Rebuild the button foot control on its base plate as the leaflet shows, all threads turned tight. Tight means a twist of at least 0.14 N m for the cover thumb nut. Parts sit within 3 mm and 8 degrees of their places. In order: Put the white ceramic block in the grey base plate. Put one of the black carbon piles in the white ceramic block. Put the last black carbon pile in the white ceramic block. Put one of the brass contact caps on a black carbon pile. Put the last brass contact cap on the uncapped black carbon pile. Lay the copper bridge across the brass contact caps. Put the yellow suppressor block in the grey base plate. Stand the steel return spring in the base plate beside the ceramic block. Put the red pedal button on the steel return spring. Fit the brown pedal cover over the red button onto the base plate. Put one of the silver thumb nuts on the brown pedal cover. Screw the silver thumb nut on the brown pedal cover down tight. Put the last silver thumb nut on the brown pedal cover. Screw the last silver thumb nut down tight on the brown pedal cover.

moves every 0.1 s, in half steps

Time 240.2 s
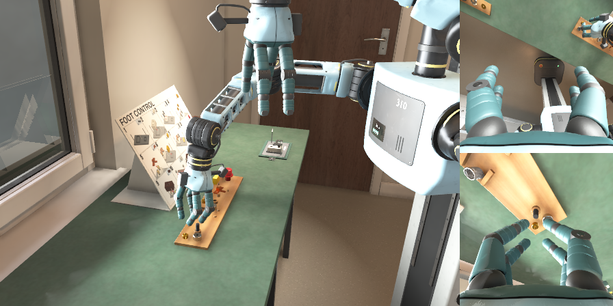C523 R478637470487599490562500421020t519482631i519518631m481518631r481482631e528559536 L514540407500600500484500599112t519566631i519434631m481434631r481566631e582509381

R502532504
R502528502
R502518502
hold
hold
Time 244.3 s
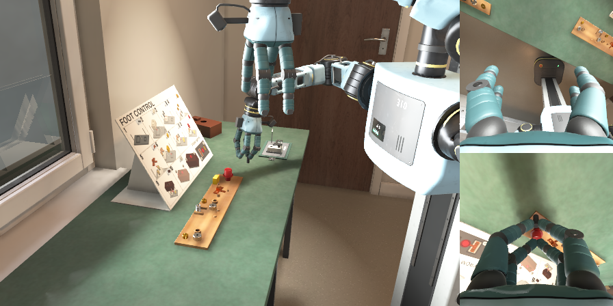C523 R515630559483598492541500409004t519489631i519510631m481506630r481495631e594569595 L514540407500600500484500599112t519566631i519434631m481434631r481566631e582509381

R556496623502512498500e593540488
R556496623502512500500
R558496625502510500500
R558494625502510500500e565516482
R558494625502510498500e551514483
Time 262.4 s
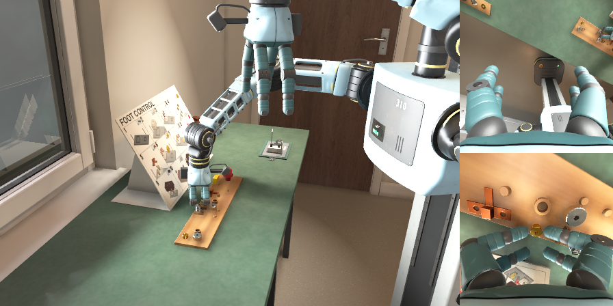C523 R479653512497600500514500401019t519482608i519517608m481518609r481483608e533561555 L514540407500600500484500599112t519566631i519434631m481434631r481566631e582509381

hold
R502502500t500504501i500496501m500495500r500505500
hold
hold
Rt500505500i500495500m500495500r500505500
Rt500500501i500500501m500495500r500505500
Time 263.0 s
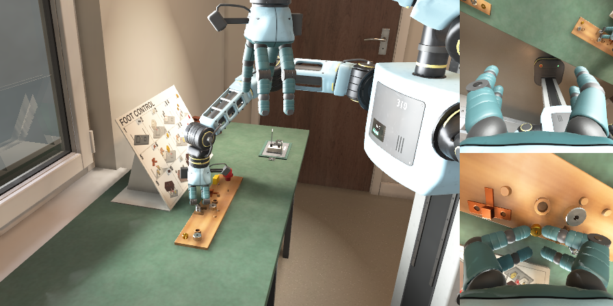C523 R479653512497600500514500401013t519486609i519514609m481513609r481487609e533562555 L514540407500600500484500599112t519566631i519434631m481434631r481566631e582509381

Rt500499500i500501500m500495500r500505500
Ri500501500m500495500r500505500
Rm500495500r500505500
Rm500495500r500505500
Rt500501500i500499500m500499499r500501499
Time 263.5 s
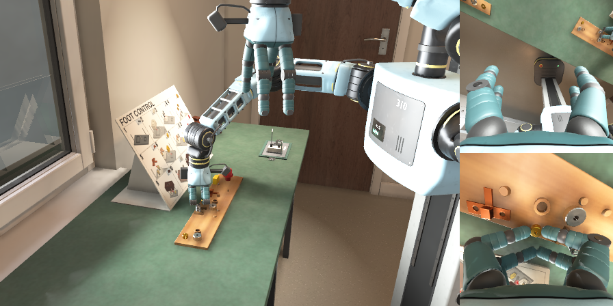C523 R479653512497600500514500401012t519486608i519514608m481507608r481493608e533562555 L514540407500600500484500599112t519566631i519434631m481434631r481566631e582509381

Ri500497499m500499497r500501497
Rm500499497r500501497
Rt500502500m500498498r500502498
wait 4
R502496500
R502488500
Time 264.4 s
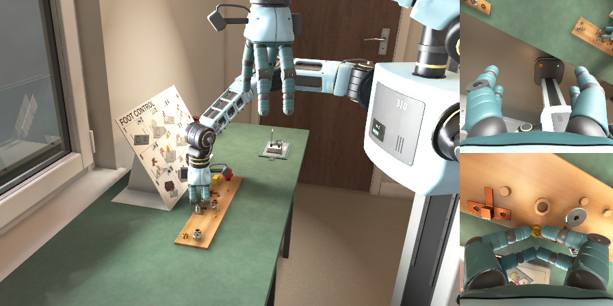C523 R479653512497600500514500401011t519486609i519514608m481507608r481494608e533562555 L514540407500600500484500599112t519566631i519434631m481434631r481566631e582509381

R502468500
R504448504i500498499
R517434521500496500500
R533430544500492500500
R550440569500488500500r500501500
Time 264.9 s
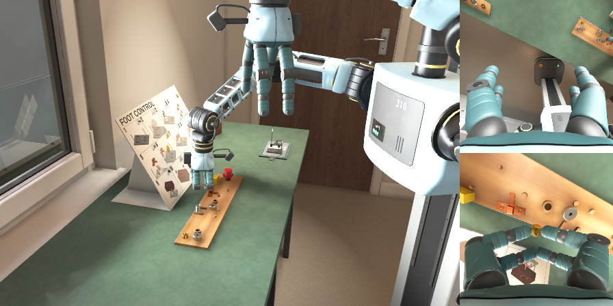C523 R482641517496600500517500401011t519486609i519514608m481507608r481494608e536556561 L514540407500600500484500599112t519566631i519434631m481434631r481566631e582509381

R563454586500484498500e568490592
R572470598500482498500
R574480604500480498500
R576486604500480498500e602526588
R577490606500480498500
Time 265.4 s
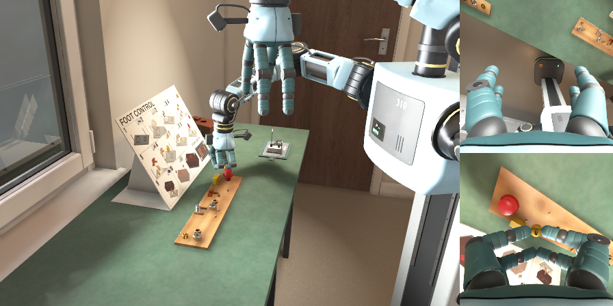C523 R497636538496600498531499405011t519486609i519514608m481507608r481493608e555556582 L514540407500600500484500599112t519566631i519434631m481434631r481566631e582509381

R577492606502480498500
R577494606502480500500
R577494606502480500500
R579494605502480498500
R579494605502480498500
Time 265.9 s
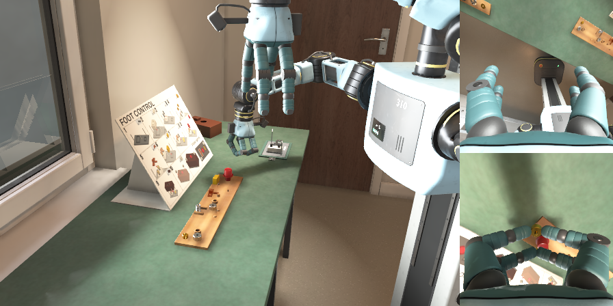C523 R513634561496600498545500411011t519486609i519514608m481507608r481493608e581565594 L514540407500600500484500599112t519566631i519434631m481434631r481566631e582509381

R578494603502480498500
R577494606502480498500
R577494606502480498500e602536492
R579494605502480498500e597532486
R578494603502480500500
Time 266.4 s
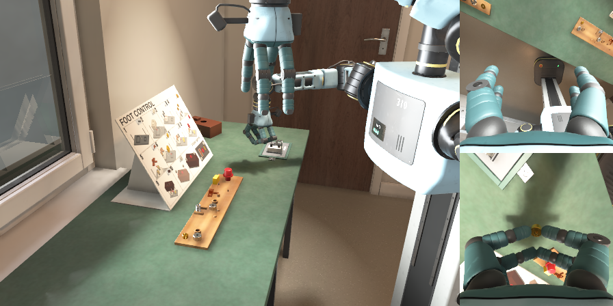C523 R529633584497600497558500418011t519486609i519514608m481507608r481493608e605573594 L514540407500600500484500599112t519566631i519434631m481434631r481566631e582509381

R579496605502480500500
R579498605502482498500
R574504600502482498500e555508481
R565510588502484498500
R550526565502488500500
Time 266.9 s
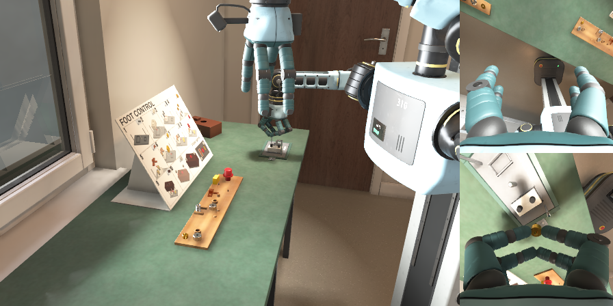C523 R545634605497600497568500427011t519486609i519514608m481507608r481493608e620575590 L514540407500600500484500599112t519566631i519434631m481434631r481566631e582509381

R533536542502492500500
R517538521
R508530508
R504518502
hold
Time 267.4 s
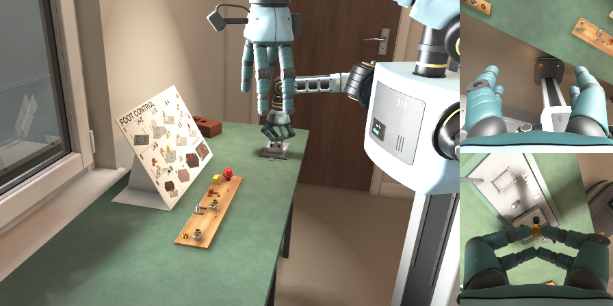C523 R548641609497600498570500429011t519486609i519514608m481507608r481493608e622575589 L514540407500600500484500599112t519566631i519434631m481434631r481566631e582509381

hold
hold
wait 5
R502506498
R502514500
R502522500e496508500
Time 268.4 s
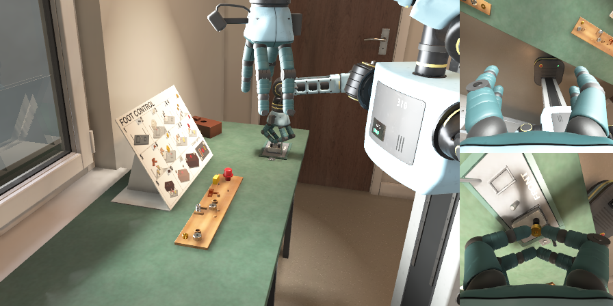C523 R548643610497600498570500429011t519486609i519514608m481507608r481493608e622575589 L514540407500600500484500599112t519566631i519434631m481434631r481566631e582509381

R502526500e494510500
R502524498
R502516498
R502508498
hold
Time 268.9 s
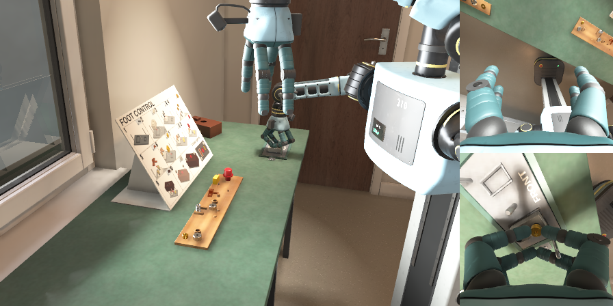C523 R548647610497600498570500429011t519486609i519514608m481507608r481493608e621577589 L514540407500600500484500599112t519566631i519434631m481434631r481566631e582509381

hold
hold
R502498500500498500500t500501499i500499500m500499500r500501500
Rt500500501i500501500m500500501r500500501
R502496500500498500500t500498500i500502500m500502500r500498500
Rt500495500i500504500m500504500r500495500
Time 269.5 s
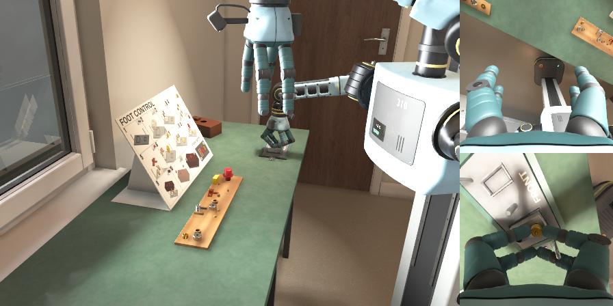C523 R548647610498600498571500429013t519486609i519515609m481507609r481493609e621576589 L514540407500600500484500599112t519566631i519434631m481434631r481566631e582509381

R502498498t500493500i500506500m500510500r500489500
Rt500496500i500505500m500510500
Rt500499500i500501500
Rm500504500
hold
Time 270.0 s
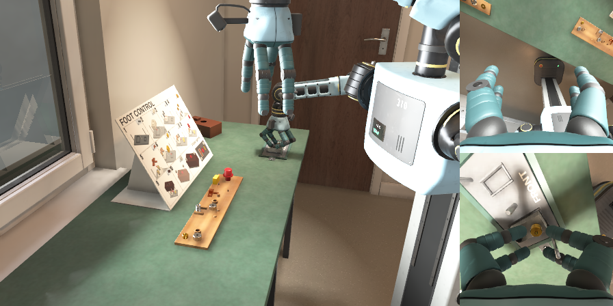C523 R548647610498600498571500430022t519481609i519519609m481518609r481482609e621576589 L514540407500600500484500599112t519566631i519434631m481434631r481566631e582509381

R502496500t500501500r500499500
R502484500
R502468498
R500450492
R493442484t500498500i500502500m500502500r500498500e502498500
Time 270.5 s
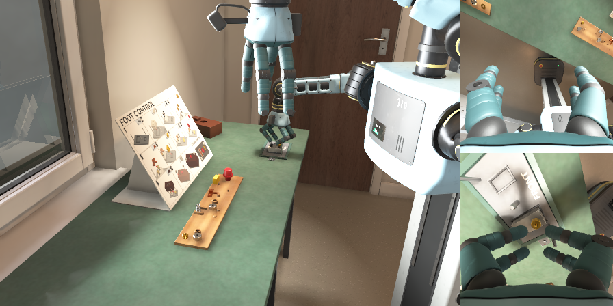C523 R548641609498600498571500430021t519482609i519518609m481518609r481482609e622575589 L514540407500600500484500599112t519566631i519434631m481434631r481566631e582509381

R479448457500504500500e492502502
R462460428498508500500
R448478403498510500500
R441492393498510500500
R441500387498510502500e445496517
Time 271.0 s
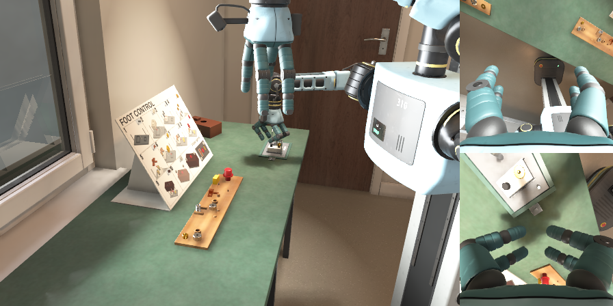C523 R538635592497600498567500425025t519480609i519520609m481520609r481480609e617574591 L514540407500600500484500599112t519566631i519434631m481434631r481566631e582509381

R441504385498510502500e435496518
R441504385498510502500e427490518
R441506387498510502500e415480517
R439506387498510502500e401474512
R439506385498510502500e392468507
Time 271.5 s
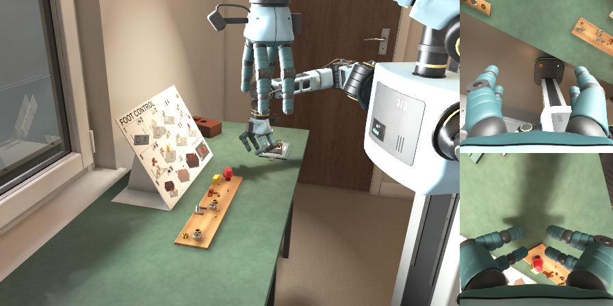C523 R524636567496600498561500420025t519480609i519520609m481520609r481480609e600571595 L514540407500600500484500599112t519566631i519434631m481434631r481566631e582509381

R439506387498510502500
R441506387498512502500
R439506385496512502500
R439506385496510502500
R439506385496510502500
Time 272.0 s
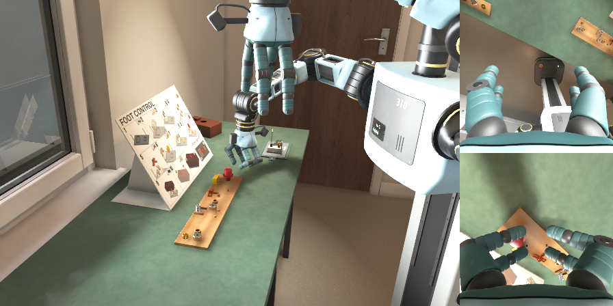C523 R511638543496600497554500416025t519480609i519520609m481520609r481480609e573562592 L514540407500600500484500599112t519566631i519434631m481434631r481566631e582509381

R439506385498510502500
R439506385498510502500
R439506385498510502500
R439506385498510504500
R439506385498512504500
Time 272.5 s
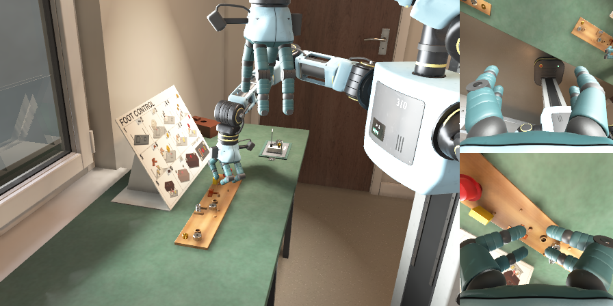C523 R497640518495600498547500412025t519480609i519520609m481520609r481480609e548557576 L514540407500600500484500599112t519566631i519434631m481434631r481566631e582509381

R441506385498512504500
R439506385498510504500
R439506385498510504500
R439506385498510502500
R439506385496510502500
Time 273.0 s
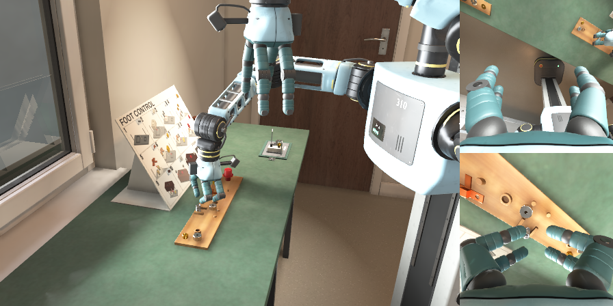C523 R484641494494600498540500408025t519480609i519520609m481520609r481480609e533559554 L514540407500600500484500599112t519566631i519434631m481434631r481566631e582509381

R439506387498510504500
R441508389498510504500
R443508393498510504500
R450512409498510504500
R459514426498508504500
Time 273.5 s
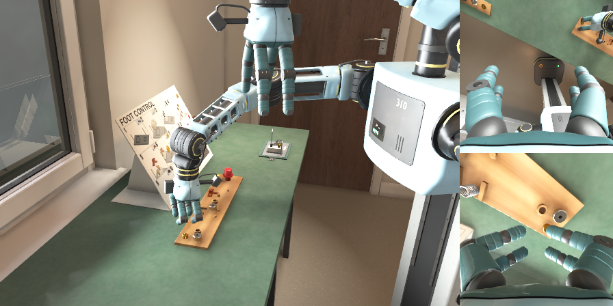C523 R472644471493600498533500405025t519480609i519520609m481520609r481480609e527566527 L514540407500600500484500599112t519566631i519434631m481434631r481566631e582509381

R475518453
R486518475
R494512492
R498506498
hold
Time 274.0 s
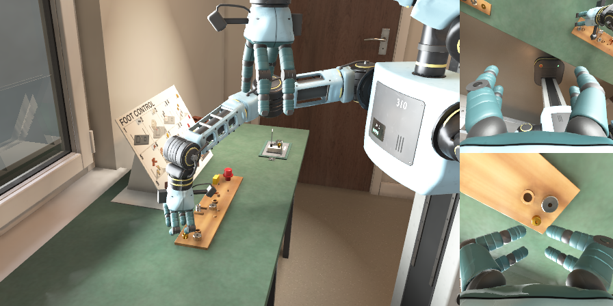C523 R469647466492600497531500405025t519480609i519520609m481520609r481480609e528570517 L514540407500600500484500599112t519566631i519434631m481434631r481566631e582509381

hold
hold
hold
hold
R502498506
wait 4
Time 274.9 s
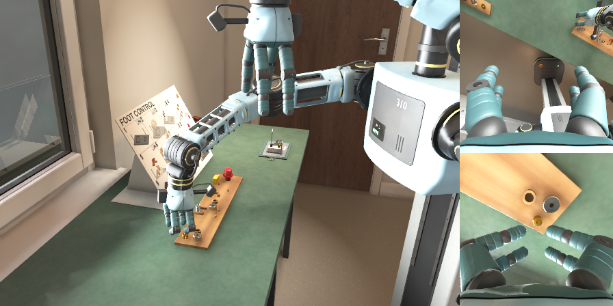C523 R469647467492600497531500405025t519480609i519520609m481520609r481480609e528570518 L514540407500600500484500599112t519566631i519434631m481434631r481566631e582509381

R502506502
R502516502
R502526502
R502532500
R504528500
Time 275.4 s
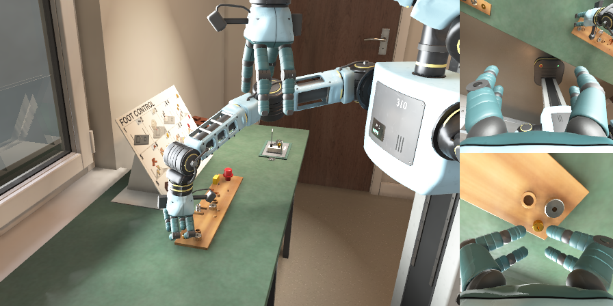C523 R469651467492600497531500405025t519480609i519520609m481520609r481480609e529572516 L514540407500600500484500599112t519566631i519434631m481434631r481566631e582509381

R504520500
hold
hold
hold
Rt500505501i500495501m500495500r500505500
hold
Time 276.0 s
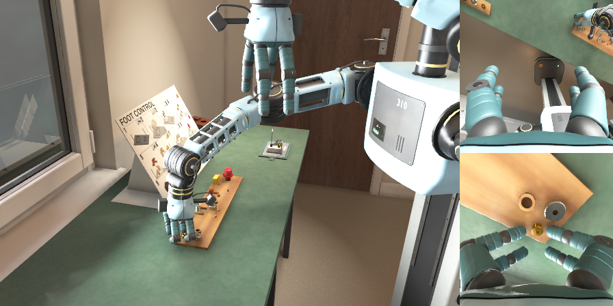C523 R469653467492600498531500405024t519480609i519520609m481520609r481480609e529574515 L514540407500600500484500599112t519566631i519434631m481434631r481566631e582509381

Rt500505500
Rt500505500i500495500m500495500r500505500
Rt500505500i500495500m500495500r500505500
Rt500505500i500495500m500495500r500505500
Rt500499500i500501500m500495500r500505500
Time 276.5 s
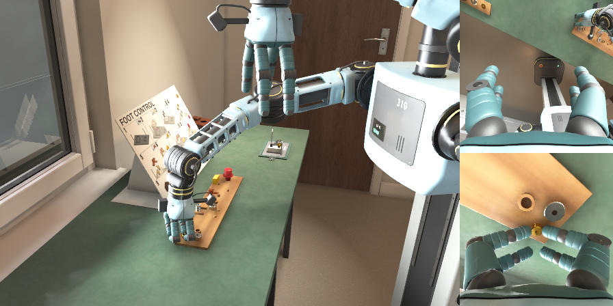C523 R469653466492600497531500405012t519487609i519515609m481512609r481488609e529574515 L514540407500600500484500599112t519566631i519434631m481434631r481566631e582509381

Rt500499500i500501500m500495500r500505500
Rm500495500r500505500
Rm500495500r500505499
Rt500501500i500499500m500499499r500501499
Ri500497499m500499498r500502498
hold
Rt500502499i500496499m500498498
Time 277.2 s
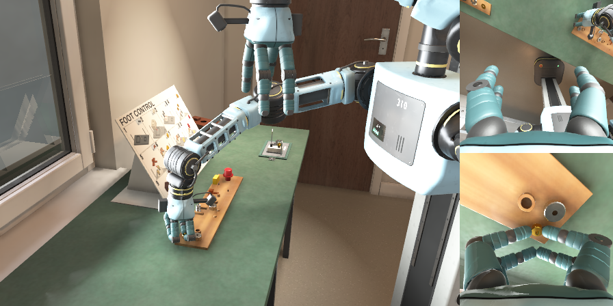C523 R469653466492600497531500405012t519487608i519515608m481507608r481493608e529574515 L514540407500600500484500599112t519566631i519434631m481434631r481566631e582509381

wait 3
Ri500498499
R502496502
R502488504t500502500
R502472506
R507458512m500499499
R520454537m500499500
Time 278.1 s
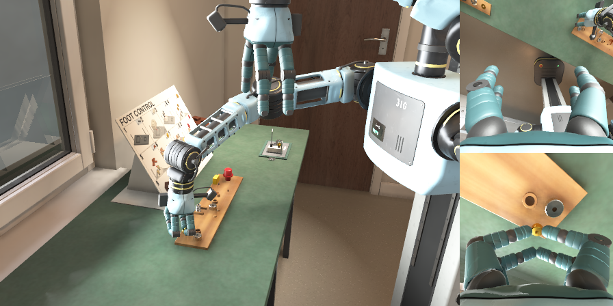C523 R469648468492600498531500405011t519487609i519515608m481507608r481493608e528571518 L514540407500600500484500599112t519566631i519434631m481434631r481566631e582509381

R532456566500502500500
R546464593
R553474609
R557482617e524462627 Le498502502
R559486619500502498500
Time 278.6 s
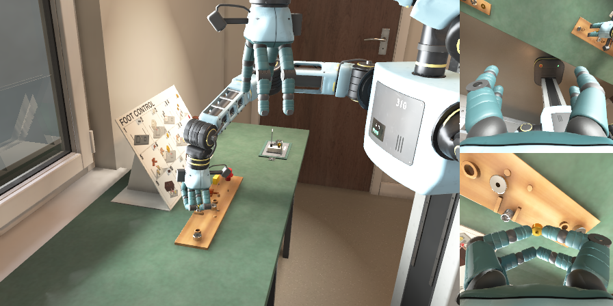C523 R479642489491600497531500405011t519487609i519515608m481507608r481493608e529562543 L514540407500600500484500599112t519566631i519434631m481434631r481566631e582509381

R559490619
R559492619
R559494619
R559494619
R559494619502502498500
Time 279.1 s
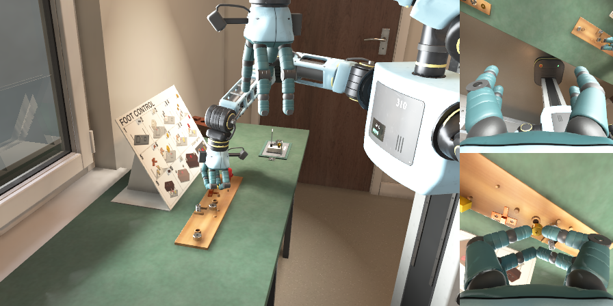C523 R491640514491600497530500405011t519487609i519515608m481507608r481493608e541558568 L514540407500600500484500599112t519566631i519434631m481434631r481566631e582509381

R559494619
R557492617
R557492617
R557492619500502498500
R557494619
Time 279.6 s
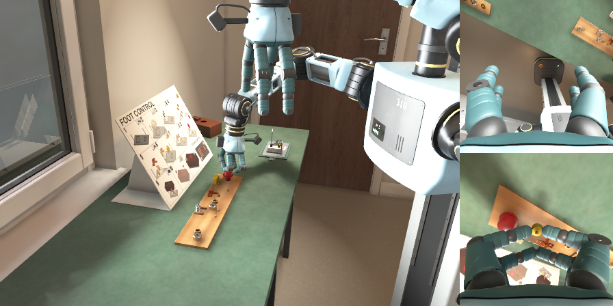C523 R503639540491600497529499404011t519487609i519515608m481507608r481493608e562561587 L514540407500600500484500599112t519566631i519434631m481434631r481566631e582509381

R559494619
R557494619
R557492619502502500500
R557492619e611534515
R559492617e603536506
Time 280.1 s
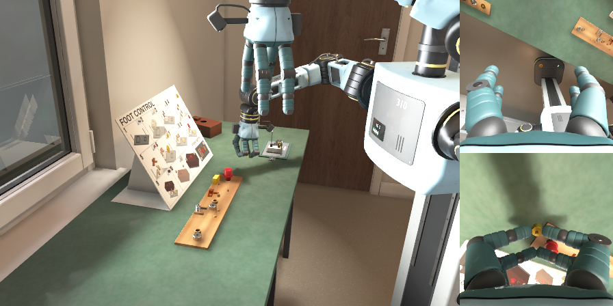C523 R516637566491600497528499404011t519487609i519515608m481507608r481493608e588567595 L514540407500600500484500599112t519566631i519434631m481434631r481566631e582509381

R559494617502502498500e594536498
R559494617
R559494619
R559494619
R559494619502502500500e555510489
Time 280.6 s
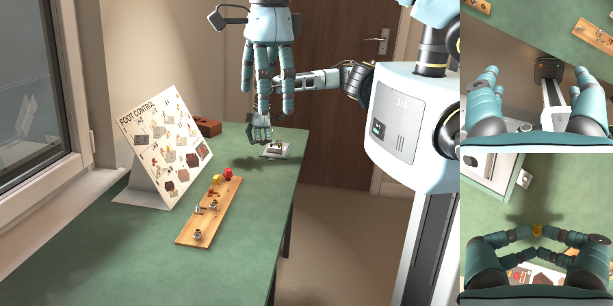C523 R528636591491600496527499404011t519487609i519515608m481507608r481493608e607573594 L514540407500600500484500599112t519566631i519434631m481434631r481566631e582509381

R557496617e549512487
R555500611e533510490
R548510595e524504493
R539520574504502498500t500502498i500498500m500499499e516502495
R525524547
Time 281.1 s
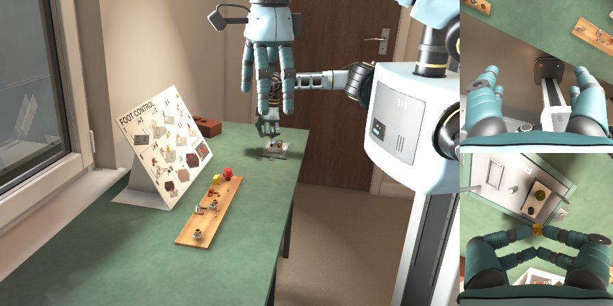C523 R538638612491600497526499403011t519487609i519515609m481507608r481493608e615574592 L514540407500600500484500599112t519566631i519434631m481434631r481566631e582509381

R513522523
R506514508
hold
R502500500
Rt500500501i500498499m500498499
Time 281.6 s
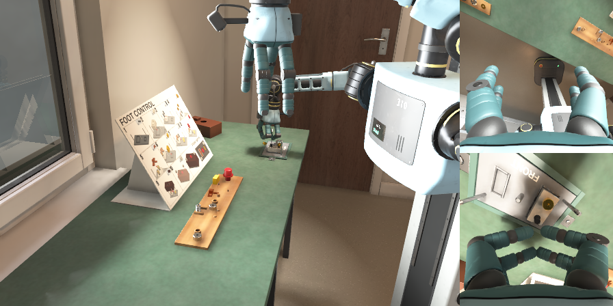C523 R539641614492600498525500403008t519489607i519513609m481507608r481493608e615574592 L514540407500600500484500599112t519566631i519434631m481434631r481566631e582509381

Rt500503502i500496501m500497501r500503501
Ri500495501
Rt500504501
R502498496t500505500i500495500
Rt500501499i500499499m500498498r500502498
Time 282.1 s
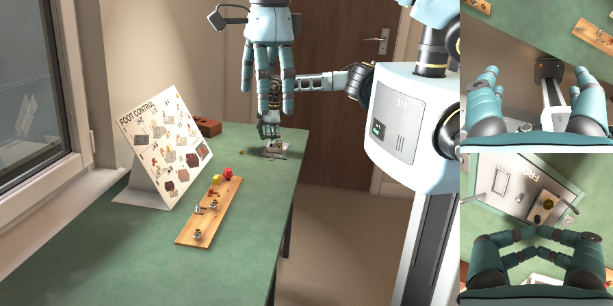C523 R539641614492600498525500403000t519494609i519508610m481506611r481494611e615574592 L514540407500600500484500599112t519566631i519434631m481434631r481566631e582509381

R502498496t500501499i500497498m500495497r500505497
Rt500501499i500497498
Rr500505497
Rm500496497r500504497
hold
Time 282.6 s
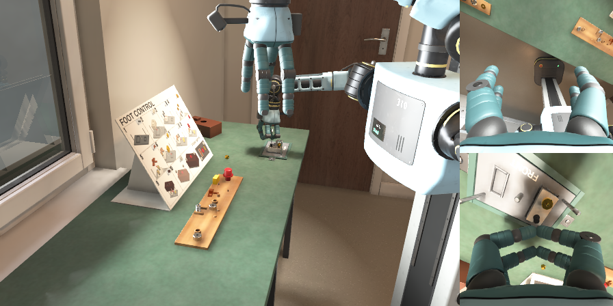C523 R539641613492600498525500403000t519494609i519507609m481506610r481494610e615574592 L514540407500600500484500599112t519566631i519434631m481434631r481566631e582509381

Rm500497497r500503497
hold
hold
Rr500503497
hold
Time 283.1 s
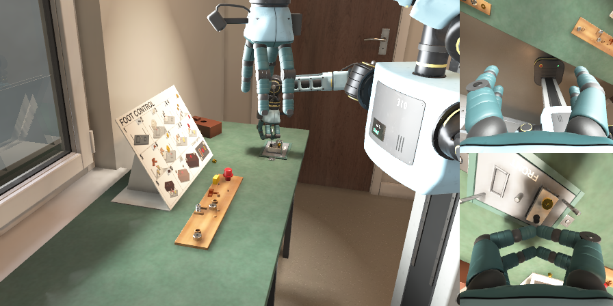C523 R539641613492600498525500403000t519494609i519507609m481506610r481494610e615574592 L514540407500600500484500599112t519566631i519434631m481434631r481566631e582509381

Rt500501499m500498497r500502497
Rm500498498
Rr500502498
hold
hold
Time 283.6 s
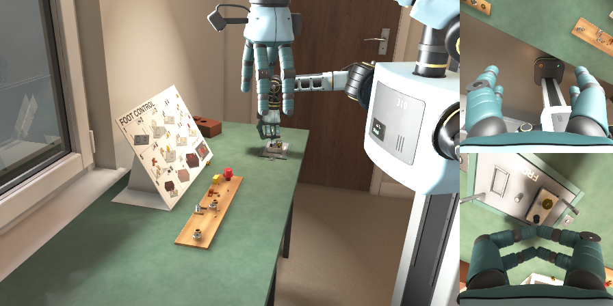C523 R539641613492600498525500403000t519494609i519507609m481506609r481493609e615574592 L514540407500600500484500599112t519566631i519434631m481434631r481566631e582509381

R502492500
R502484500m500498498
R502482500
R502482498m500499498
Rm500499499
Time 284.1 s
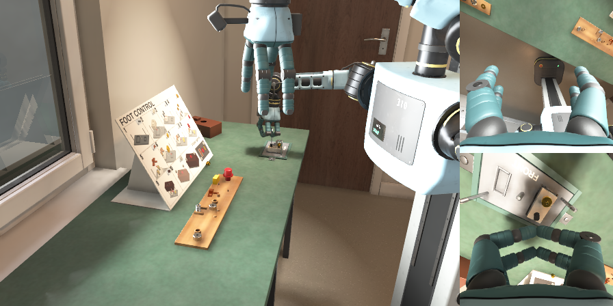C523 R539638613492600498525500403000t519494609i519507609m481506608r481494609e616574592 L514540407500600500484500599112t519566631i519434631m481434631r481566631e582509381

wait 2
Ri500499499
hold
Rr500501499
Rt500494508i500505507m500504506r500496506
Rt500477520i500523520m500524521r500476520
Rt500454523i500545523m500548524r500452524
Rt500447515i500550517m500553518r500447518
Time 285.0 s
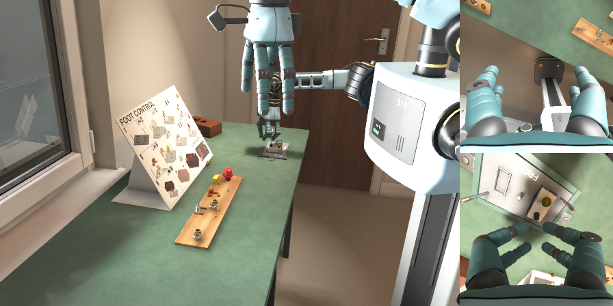C523 R539638613492600498525500403034t519474627i519524626m481524626r481477626e616574592 L514540407500600500484500599112t519566631i519434631m481434631r481566631e582509381

Rt500461504m500540506r500460506
hold
Rt500493498i500513498m500512497r500488497
Rr500493498
R502496500m500504499r500496499
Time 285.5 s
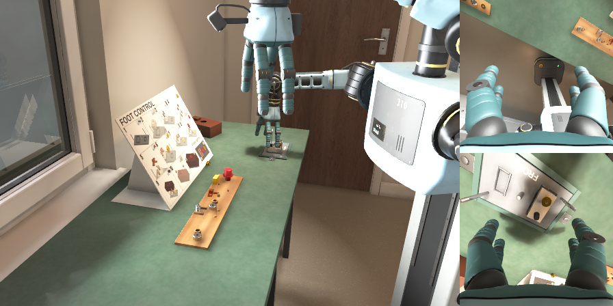C523 R539638613492600498525500403112t519434631i519564632m481565632r481435632e616574592 L514540407500600500484500599112t519566631i519434631m481434631r481566631e582509381

R498488496500502500500
R492480492500506500500t500506500i500495500m500494500r500506500
R471478478500514498500t500512500i500488500m500487500r500513500
R450484465500526498500t500512500
R431492452502534496500t500512500i500490499m500490499r500510499e435490516
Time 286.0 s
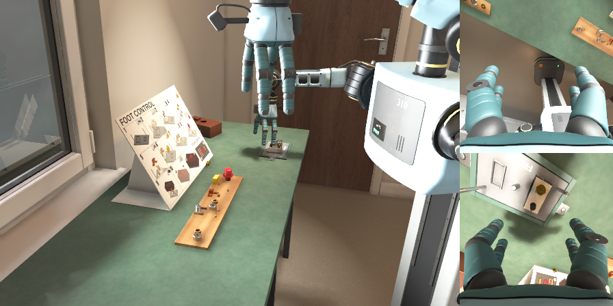C523 R534635611493600499518500402097t519444631i519557632m481557632r481443632e612573593 L514540407500600500484500599112t519566631i519434631m481434631r481566631e582509381

R421498445502540496500t500512500i500490499m500490499r500510499e425490515
R416502443500542496500t500512500i500490500m500489500r500511500e415484513
R414504443500542498500t500512500i500489500m500488500r500512500e408476510
R414506443500542498500t500512500i500488500m500488500r500512500e404476502
R412504441500542498500t500512500i500489500m500488500r500512500
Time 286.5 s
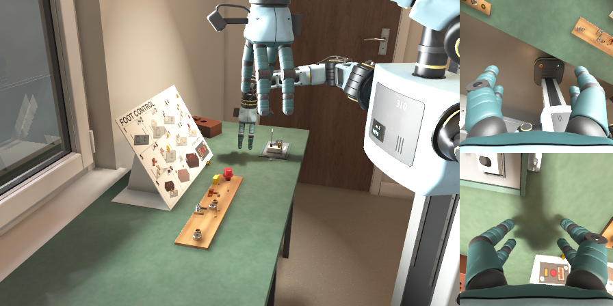C523 R516636599496600501487500401066t519461631i519543631m481542631r481458631e594569595 L514540407500600500484500599112t519566631i519434631m481434631r481566631e582510381

R412502441498542498500t500505500i500489500m500488500r500512500
R412504443498542498500t500505500i500495500m500495500r500505500
R415506445498542498500i500495500m500495500r500505500
R419508447498540498500t500501500i500498500m500498500r500502500
R429512452498534498500t500504499i500494499m500494499r500506499
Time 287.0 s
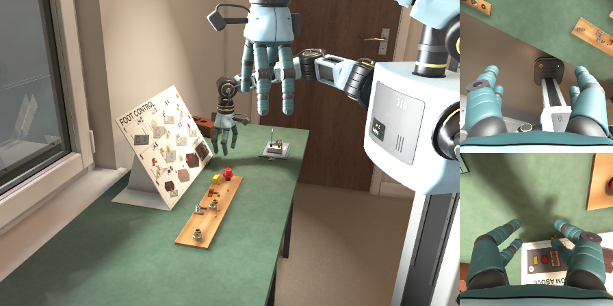C523 R496637587499600501456500410048t519469631i519533631m481532631r481468631e571562591 L514540407500600500484500599112t519566631i519434631m481434631r481566631e582509381

R444514461498528500500t500501500i500497500m500498500r500502500
R464516476500518500500t500504499i500495499m500495499r500505499
R483514487t500499500i500499500m500501500r500499500
R496510496m500501500r500499500
R500504498i500501500
